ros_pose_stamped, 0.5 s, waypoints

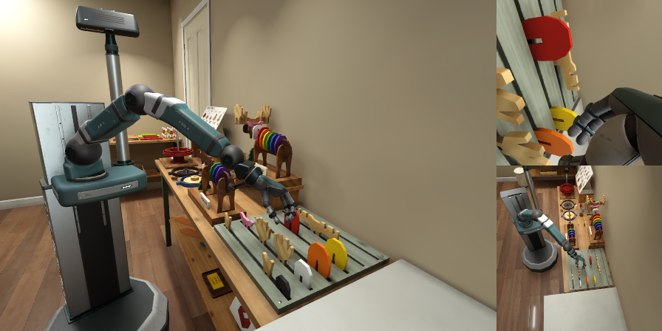R 754 335 924, 63 -24 -74, 35 94 0, 24, tips 15 27 124, 24 66 125, 7 66 125. Base. Camera 1124 -196 1254, -67 69 -26, 71 70 3
pose: {position: {x: 0.7545, y: 0.3349, z: 0.9237}, orientation: {x: 0.167, y: 0.917, z: -0.067, w: 0.357}}
gripper: {position: 0.0237}
thumb: {thumb_x: 0.0155, thumb_y: 0.0274, thumb_z: 0.1241}
index: {index_x: 0.0239, index_y: 0.0663, index_z: 0.1254}
middle: {middle_x: 0.0069, middle_y: 0.0659, middle_z: 0.1254}
base: {forward: 0.0000, left: 0.0000, turn_left: 0.000}

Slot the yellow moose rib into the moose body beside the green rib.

pose: {position: {x: 0.7545, y: 0.3349, z: 0.9246}, orientation: {x: 0.167, y: 0.917, z: -0.067, w: 0.357}}
gripper: {position: 0.0238}
thumb: {thumb_x: 0.0156, thumb_y: 0.0271, thumb_z: 0.1241}
index: {index_x: 0.0238, index_y: 0.0663, index_z: 0.1254}
middle: {middle_x: 0.0069, middle_y: 0.0659, middle_z: 0.1253}
base: {forward: 0.1006, left: 0.0074, turn_left: 0.151}
